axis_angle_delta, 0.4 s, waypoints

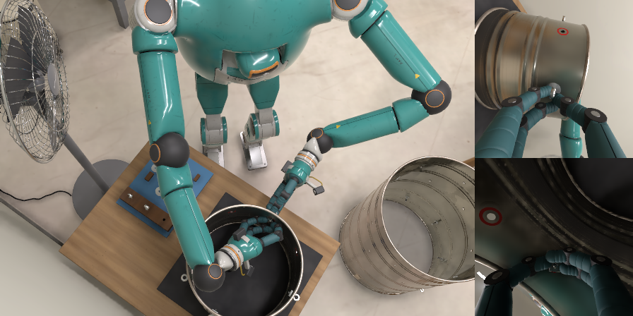R 552 -6 129, -50 75 -43, -42 -64 -64, 1, tips 0 -11 131, 12 -2 126, -12 15 131. L 520 1 139, 73 -68 -1, 9 9 99, 0, tips 0 6 144, 12 -10 147, -12 1 142. Base. Camera 782 -178 1253, -35 9 -93, 15 99 4

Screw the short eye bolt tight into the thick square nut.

right position: -0.1 0.1 -0.1; rotation: -0.41 0.25 -0.88 0.2; gripper: 0.0; thumb: 0.0 1.8 -1.4; index: 0.0 -0.3 -0.2; middle: 0.0 -1.9 -1.0
left position: 0.3 0.0 0.1; rotation: 0.70 -0.71 0.02 11.8; thumb: 0.0 -2.1 -1.3; index: 0.0 2.5 -1.2; middle: 0.0 1.0 -0.6
base: 0.0 0.0 0.0
